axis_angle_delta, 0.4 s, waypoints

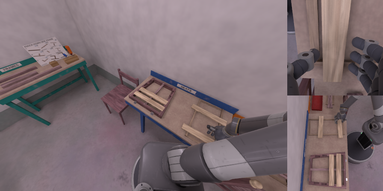R 266 -346 67, 3 -2 -100, 87 -50 3, 61, tips 0 -43 175, 30 41 178, 0 41 178, -30 41 178. Base. Camera 16 163 854, 63 5 -77, 8 -100 0

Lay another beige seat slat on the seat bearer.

position: 0.1 0.2 -3.4; rotation: -1.00 -0.02 0.04 0.4; gripper: 6.1; thumb: 0.0 0.0 0.0; index: 0.0 0.0 0.0; middle: 0.0 0.0 0.0; ring: 0.0 0.0 0.0
base: 0.0 0.0 0.0
